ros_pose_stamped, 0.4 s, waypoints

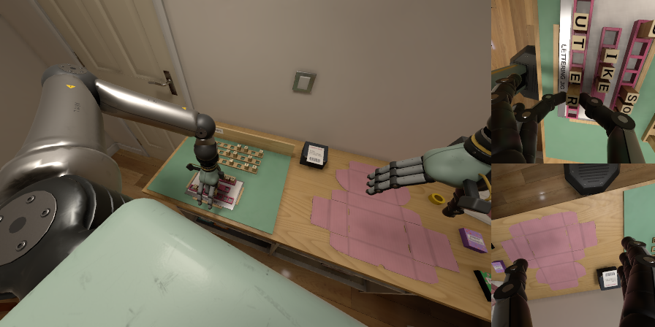R 436 -212 376, 0 0 -100, 0 100 0, 126, tips 0 -75 145, 23 74 147, 0 74 147, -23 74 147. L 354 315 86, -10 -1 -100, 98 15 -10, 13, tips 0 16 145, 23 -77 145, 0 -15 147, -23 -79 145. Base. Head 28 53. Camera 120 36 711, 53 28 -80, 47 -88 0
right_pose: {position: {x: 0.4359, y: -0.2120, z: 0.3756}, orientation: {x: 0.000, y: -1.000, z: 0.000, w: 0.001}}
right_gripper: {position: 0.1261}
right_thumb: {thumb_x: 0.0000, thumb_y: -0.0753, thumb_z: 0.1451}
right_index: {index_x: 0.0230, index_y: 0.0736, index_z: 0.1467}
right_middle: {middle_x: 0.0000, middle_y: 0.0736, middle_z: 0.1467}
right_ring: {ring_x: -0.0230, ring_y: 0.0736, ring_z: 0.1467}
left_pose: {position: {x: 0.3537, y: 0.3150, z: 0.0855}, orientation: {x: -0.651, y: -0.758, z: 0.034, w: 0.034}}
left_gripper: {position: 0.0130}
left_thumb: {thumb_x: 0.0000, thumb_y: 0.0158, thumb_z: 0.1450}
left_index: {index_x: 0.0230, index_y: -0.0770, index_z: 0.1447}
left_middle: {middle_x: 0.0000, middle_y: -0.0149, middle_z: 0.1466}
left_ring: {ring_x: -0.0230, ring_y: -0.0786, ring_z: 0.1448}
base: {forward: 0.0000, left: 0.0000, turn_left: 0.000}
head: {pan: 0.488, tilt: 0.919}

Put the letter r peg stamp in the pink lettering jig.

right_pose: {position: {x: 0.4366, y: -0.2120, z: 0.3754}, orientation: {x: 0.000, y: -1.000, z: 0.000, w: 0.002}}
left_pose: {position: {x: 0.3534, y: 0.3158, z: 0.0585}, orientation: {x: -0.649, y: -0.759, z: 0.035, w: 0.037}}
left_gripper: {position: 0.0126}
left_thumb: {thumb_x: 0.0000, thumb_y: 0.0169, thumb_z: 0.1450}
left_index: {index_x: 0.0230, index_y: -0.0771, index_z: 0.1446}
left_middle: {middle_x: 0.0000, middle_y: -0.0159, middle_z: 0.1466}
left_ring: {ring_x: -0.0230, ring_y: -0.0792, ring_z: 0.1449}
base: {forward: -0.0001, left: 0.0001, turn_left: 0.000}
